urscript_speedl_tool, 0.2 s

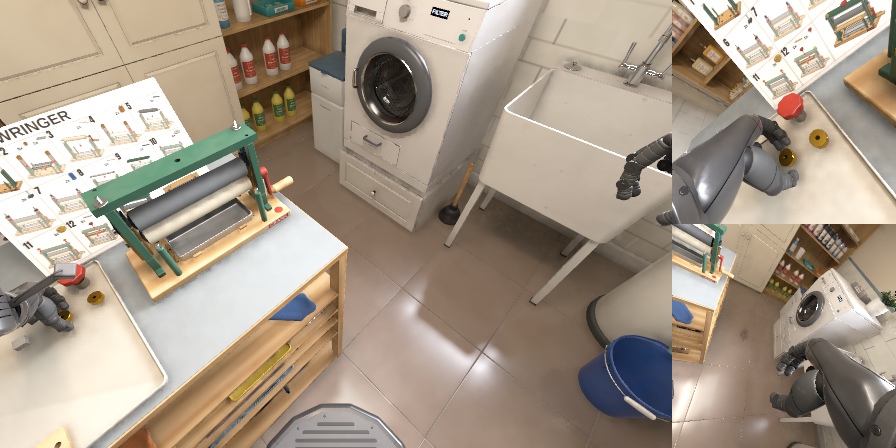R 397 277 265, 0 100 0, -34 0 94, 33, tips 15 23 125, 24 70 126, 6 71 126, -10 40 66, -21 39 60. L -541 578 239, 0 100 0, 73 0 -69, 39, tips 15 -20 124, 24 -74 125, 6 -74 125, -10 -40 66, -22 -39 60. Base. Head 0 50. Camera 1439, 0 77 64, 100 0 0

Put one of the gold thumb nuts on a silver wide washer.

speedl(in_tool([0.000, 0.000, 0.000, 0.00, 0.00, 0.00]), a=5) # right
rq_move(167) # right
set_thumb([0.000, 0.000, 0.000]) # right
set_index([0.000, 0.000, 0.000]) # right
set_middle([0.000, 0.000, 0.000]) # right
set_ring([0.000, 0.000, 0.000]) # right
set_little([0.000, 0.000, 0.000]) # right
speedl(in_tool([0.000, 0.000, 0.000, 0.00, 0.00, 0.00]), a=5) # left
rq_move(176) # left
set_thumb([-0.001, -0.026, 0.000]) # left
set_index([0.000, 0.026, 0.002]) # left
set_middle([0.000, 0.017, 0.001]) # left
set_ring([0.000, 0.000, 0.000]) # left
set_little([0.000, 0.000, 0.000]) # left
set_base([0.000, 0.000, 0.00])
set_head([0.00, 0.00])
